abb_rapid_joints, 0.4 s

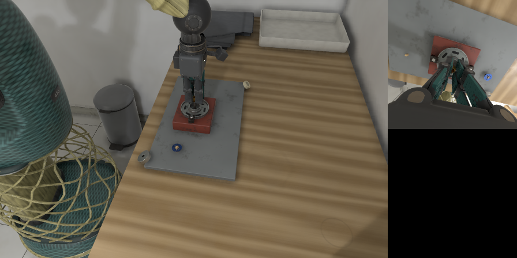R joints 160 -10 10 112 8 -47 17, 648 -67 101, 0 0 -100, -16 -99 0, 10. Torso joints 468. Camera 678 -658 601, -4 68 -74, 100 3 -3
MoveAbsJ [160.3,-10.4,10.4,112.0,8.0,-46.8,17.3], vmax, fine, tool0;
g_MoveTo 10.0;
Set_torso [468.0];

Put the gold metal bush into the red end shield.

MoveAbsJ [159.5,-10.4,10.3,112.5,8.0,-45.6,17.2], vmax, fine, tool0;
g_MoveTo 0.3;
